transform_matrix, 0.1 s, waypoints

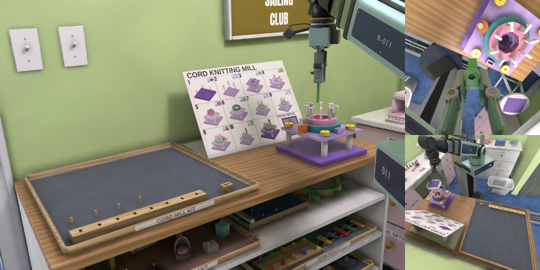R 170 -475 255, 1 -1 -100, -48 -88 0, 15. Base. Camera 471 619 421, 3 -96 -28, -100 -2 -5
matrix: 0.879 -0.477 0.007 0.170 -0.477 -0.879 -0.008 -0.475 0.010 0.004 -1.000 0.255; gripper: 0.015
base: 0.000 0.000 0.000

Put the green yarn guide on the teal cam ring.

matrix: 0.690 -0.724 -0.002 0.133 -0.724 -0.690 -0.002 -0.488 0.000 0.003 -1.000 0.269; gripper: 0.001
base: 0.000 0.000 -0.001
